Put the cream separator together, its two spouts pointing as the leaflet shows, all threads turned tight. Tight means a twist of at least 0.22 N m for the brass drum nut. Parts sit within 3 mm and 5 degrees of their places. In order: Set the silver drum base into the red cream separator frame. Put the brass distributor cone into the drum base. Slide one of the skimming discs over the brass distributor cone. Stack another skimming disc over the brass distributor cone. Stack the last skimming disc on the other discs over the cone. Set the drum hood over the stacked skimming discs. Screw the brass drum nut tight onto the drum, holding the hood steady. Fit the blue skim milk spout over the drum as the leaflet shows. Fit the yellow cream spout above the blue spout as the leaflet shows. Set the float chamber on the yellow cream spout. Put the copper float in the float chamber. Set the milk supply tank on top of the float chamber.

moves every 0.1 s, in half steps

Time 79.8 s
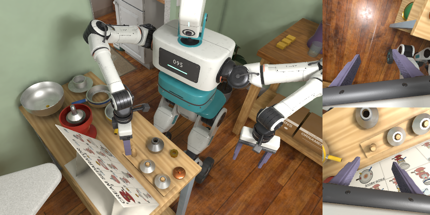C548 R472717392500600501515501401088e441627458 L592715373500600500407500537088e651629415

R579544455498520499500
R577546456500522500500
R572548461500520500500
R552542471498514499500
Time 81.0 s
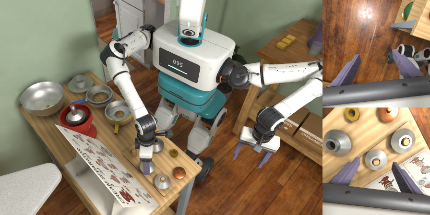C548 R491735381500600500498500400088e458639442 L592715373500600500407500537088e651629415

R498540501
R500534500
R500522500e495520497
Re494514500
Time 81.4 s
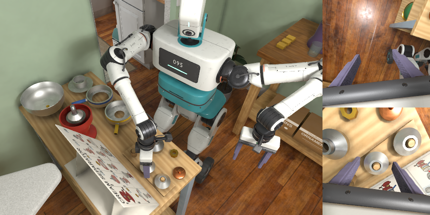C548 R491742381500600500498500400088e458644441 L592715373500600500407500537088e651629415

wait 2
R500500500
R500500500500500500460
R500500500500500500460
R500500500500500500460
hold
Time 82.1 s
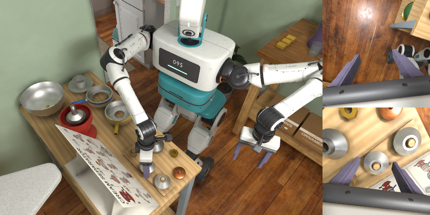C548 R491742381500600500498500400088e457644441 L592715373500600500407500537088e651629415

hold
R500500500500500500460
R500500500500500500490
R500500500500500500490
R500500500500500500490
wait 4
R498476501
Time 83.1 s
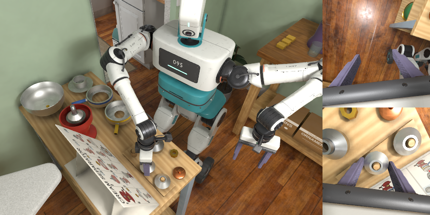C548 R491742381500600500498500400067e457644441 L592715373500600500407500537088e651629415

R496450501
R488434508500504500500
R475432515500506500500
R451438526500508500500
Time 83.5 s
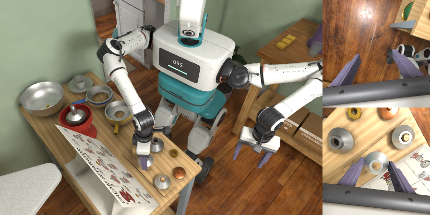C548 R488728382500600499495499400067e454636445 L592715373500600500407500537088e651629415

R432448540502512499500
R421456545502514499500
R415460546502516501500
R414460549502516501500
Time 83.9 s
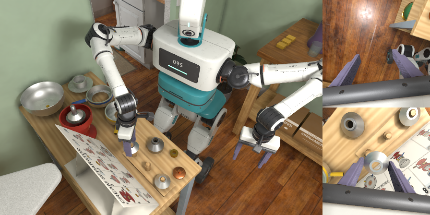C548 R471718392500600499485499401067e442627457 L592715373500600500407500537088e651629415

R414460549502514499500
R414460549500514500500
R414460549501516502500
R415460546502516501500
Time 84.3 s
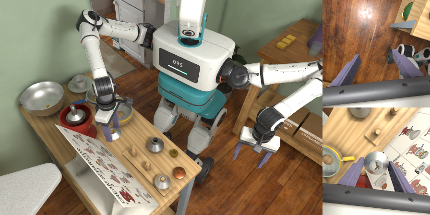C548 R452709403500600499473499404067e431623473 L592715373500600500407500537088e651629415

R415460546502516499500
R413460547500516500500
R414460549501516502500
R416460548502514501500
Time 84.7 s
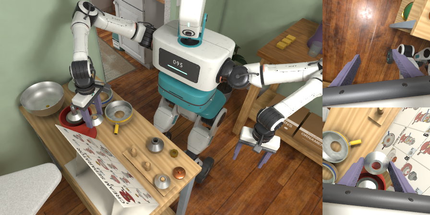C548 R433700413500600499462499408067e424621488 L592715373500600500407500537088e651629415

R415462546502514499500e487494551
R415468546500516500500e482506549
R419474545501516502500e479520543
R435492537502512501500
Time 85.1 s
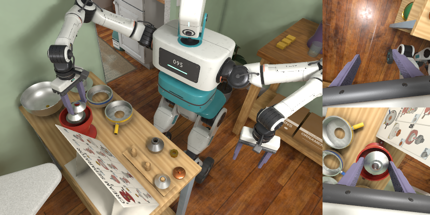C548 R414692424500600499451500413067e420623499 L592715373500600500407500537088e651629415

R457504524502508501500
R478506512
hold
hold
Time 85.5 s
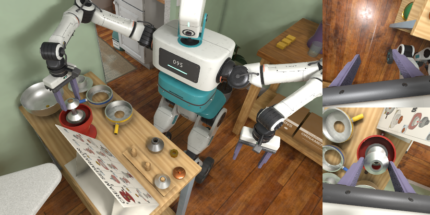C548 R408693427500600500448500415067e419625502 L592715373500600500407500537088e651629415

hold
R499516498
R499534498
R500544500
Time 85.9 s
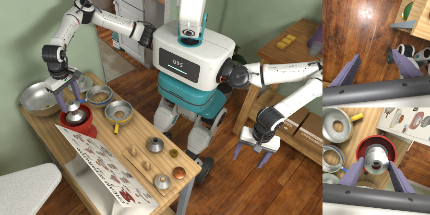C548 R408696427500600501448500415067e419626501 L592715373500600500407500537088e651629415

R502548499
R502550499
R500548500e487532504
R500536500e487530504
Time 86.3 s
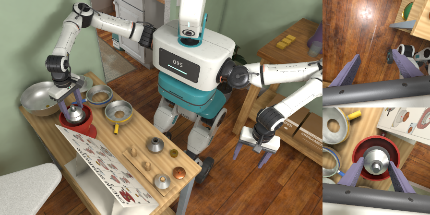C548 R408708427500600501448500415067e416631501 L592715373500600500407500537088e651629415

R498524501
R500512500
hold
R500500500
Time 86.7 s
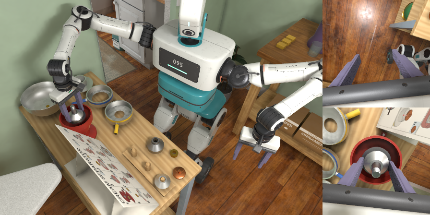C548 R408711427500600500448500415067e415634501 L592715373500600500407500537088e651629415

hold
R500500500500500500517
hold
hold
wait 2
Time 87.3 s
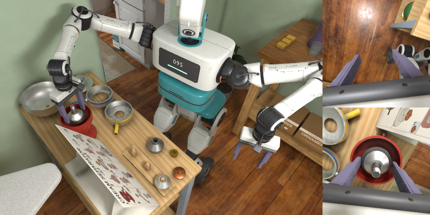C548 R408711427500600500448500415084e415634501 L592715373500600500407500537088e651629415

hold
R501480502500500500506
R504456505500502500500
R510436514
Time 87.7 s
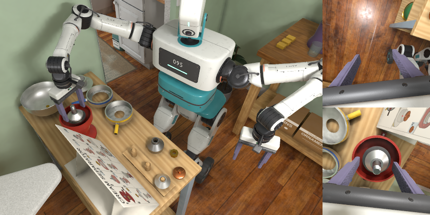C548 R408706428500600500448500415090e416632502 L592715373500600500407500537088e651629415

R515424523500504500500
R521432530500506500500
R527450536500506500500
R532470549500508500500
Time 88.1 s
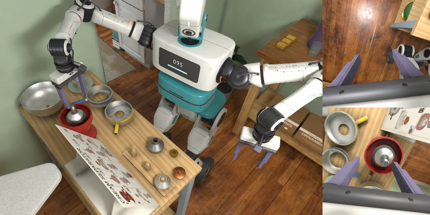C548 R413692434499600500444499417090e417628510 L592715373500600500407500537088e651629415

R538484556501510498500e505496555
R532494549501508498500
R524500535502506499500
R511502518502504499500
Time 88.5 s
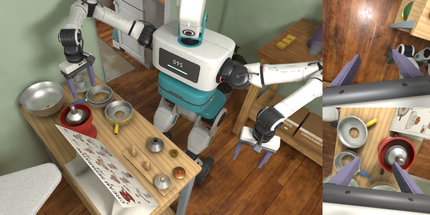C548 R420690444500600499440499420090e418628520 L592715373500600500407500537088e651629415

hold
hold
hold
B500500493
